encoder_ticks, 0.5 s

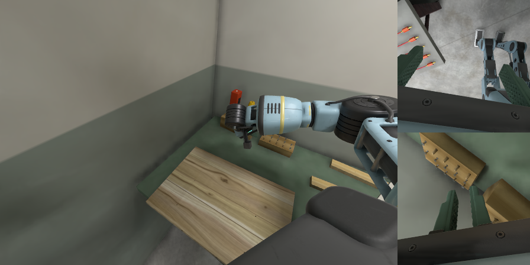R joints 115 55 -105 97 -130 107 66, 524 -481 113, 4 -75 -66, 41 62 -67, 18. L joints 152 78 -89 142 123 -105 61, 276 310 294, 0 0 -100, -13 -99 0, 110. Torso joints 406. Base. Head -25 40. Camera 191 -36 531, 69 -32 -64, -42 -91 0
3358,2669,858,3155,573,3262,2802,18,3772,2937,1037,3658,3446,850,2740,110,406,0,0,2048,1765,2505

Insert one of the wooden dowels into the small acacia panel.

3345,2652,832,3127,511,3275,3033,18,3774,2937,1039,3657,3448,848,2740,110,405,0,0,2048,1766,2505
